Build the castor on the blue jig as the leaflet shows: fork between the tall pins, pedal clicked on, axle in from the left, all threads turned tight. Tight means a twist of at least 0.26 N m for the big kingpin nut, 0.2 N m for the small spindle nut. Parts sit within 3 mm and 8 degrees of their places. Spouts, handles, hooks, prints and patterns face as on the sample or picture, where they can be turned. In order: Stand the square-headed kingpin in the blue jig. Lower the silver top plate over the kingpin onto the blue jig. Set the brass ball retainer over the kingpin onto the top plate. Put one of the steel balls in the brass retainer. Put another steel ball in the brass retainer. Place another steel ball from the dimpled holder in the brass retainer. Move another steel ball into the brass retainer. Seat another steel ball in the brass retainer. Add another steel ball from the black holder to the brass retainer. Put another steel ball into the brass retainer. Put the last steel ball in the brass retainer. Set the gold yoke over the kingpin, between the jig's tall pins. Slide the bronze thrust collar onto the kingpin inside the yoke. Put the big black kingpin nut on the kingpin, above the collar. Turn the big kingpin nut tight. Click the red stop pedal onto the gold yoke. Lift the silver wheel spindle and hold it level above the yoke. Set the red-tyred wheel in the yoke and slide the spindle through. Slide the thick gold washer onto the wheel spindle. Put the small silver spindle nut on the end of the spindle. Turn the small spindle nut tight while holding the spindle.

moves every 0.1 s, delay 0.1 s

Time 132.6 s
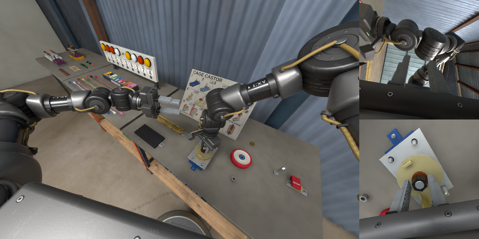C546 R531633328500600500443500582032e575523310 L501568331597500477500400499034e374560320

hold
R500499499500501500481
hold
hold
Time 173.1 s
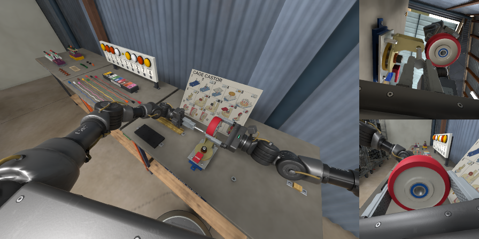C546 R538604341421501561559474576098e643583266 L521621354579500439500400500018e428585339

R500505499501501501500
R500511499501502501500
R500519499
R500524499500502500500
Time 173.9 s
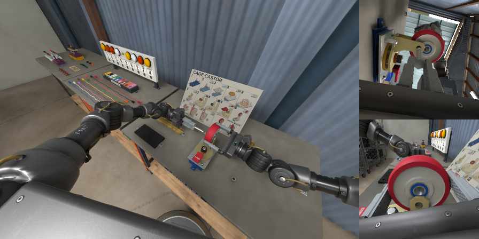C546 R538617341423499563561474575098e640592264 L521621354579500439500400500018e428585339

R500508499
hold
hold
hold
L501500500500501499500
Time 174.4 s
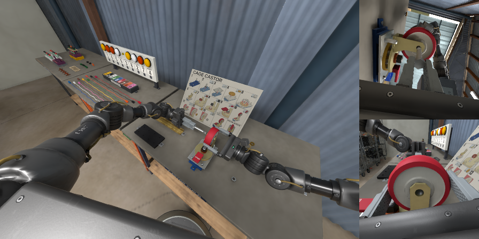C546 R538621340423499563561474575098e639594264 L521621354579500439500400500018e428585339

R500499500 L503500500500503499500
R500499500500500499500 L504501499
L505500498
L504500497
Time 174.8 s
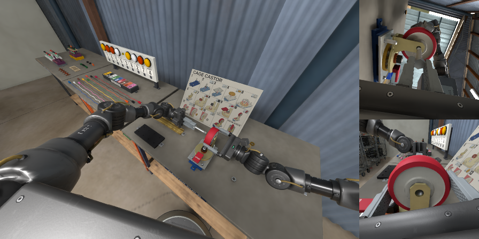C546 R538621340423500563561474575098e639594264 L522621354577500436499400500018e431586339

L504499496
L504500496
L504500496
L504500496
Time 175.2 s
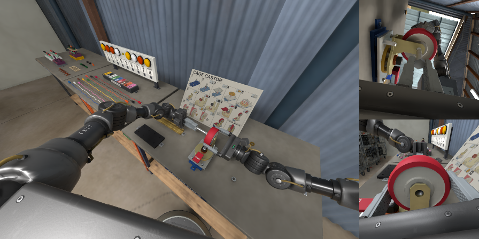C546 R538621340423500563561474575098e639594264 L524621353577500437500400500018e432586339

L504499496
L504499496
L504499496
L505500496
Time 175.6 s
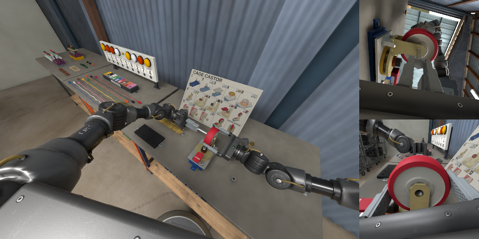C546 R538621340423500563561474575098e639594264 L525621351577500437500400500018e432586339

L505500496
L504500496
L504499496
L504499496
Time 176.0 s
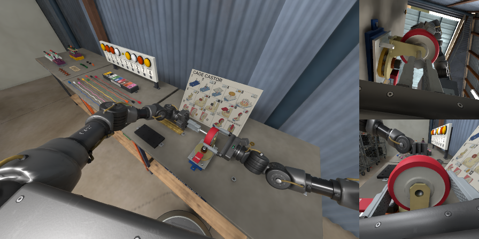C546 R538621340423500563561474575098e639594264 L527621350577500436500400500018e432586339

L504499496
L504500496
L504500496
L504500496
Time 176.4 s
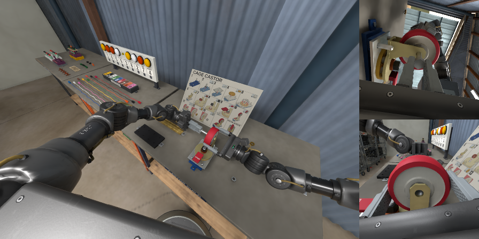C546 R538621340423500563561474575098e639594264 L529621348577500436500400500018e433586339

L504499496
L505499496
L505499496
L504500496
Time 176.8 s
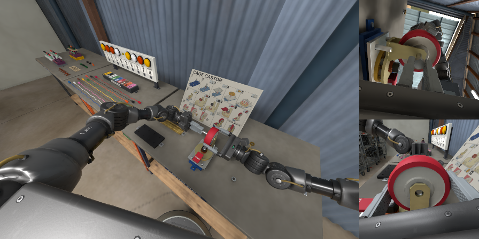C546 R538621340423500563561474575098e639594264 L531621347577500437500400500018e433586339

L504500496
L504500496
L504499496
L504499496
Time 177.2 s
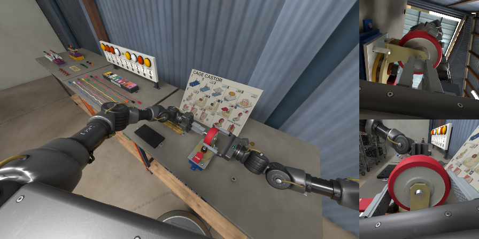C546 R538621340423500563561474575098e639594264 L533621345577500437500400500018e434587339

L505499496
L505500496
L504500496
L503500497
